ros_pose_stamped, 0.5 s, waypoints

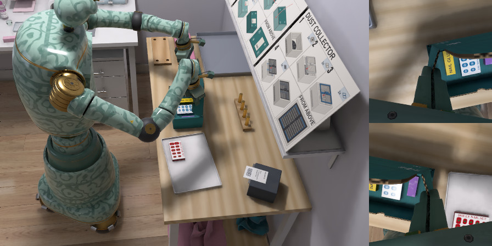R 583 -106 175, 23 8 -97, 40 -92 2, 2. L 583 120 174, 23 -9 -97, -42 -91 -2, 2. Base. Camera 323 -1259 1348, 12 66 -74, 99 -13 4
right_pose: {position: {x: 0.5832, y: -0.1055, z: 0.1748}, orientation: {x: -0.971, y: -0.203, z: -0.122, w: 0.018}}
right_gripper: {position: 0.0017}
left_pose: {position: {x: 0.5833, y: 0.1195, z: 0.1739}, orientation: {x: 0.969, y: -0.214, z: 0.121, w: 0.019}}
left_gripper: {position: 0.0017}
base: {forward: 0.0000, left: 0.0000, turn_left: 0.000}

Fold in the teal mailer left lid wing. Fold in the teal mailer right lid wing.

right_pose: {position: {x: 0.5756, y: -0.0922, z: 0.1711}, orientation: {x: -0.989, y: -0.021, z: -0.144, w: -0.001}}
right_gripper: {position: 0.0000}
left_pose: {position: {x: 0.5750, y: 0.1066, z: 0.1711}, orientation: {x: 0.988, y: -0.035, z: 0.147, w: 0.003}}
left_gripper: {position: 0.0000}
base: {forward: -0.0001, left: 0.0000, turn_left: 0.000}
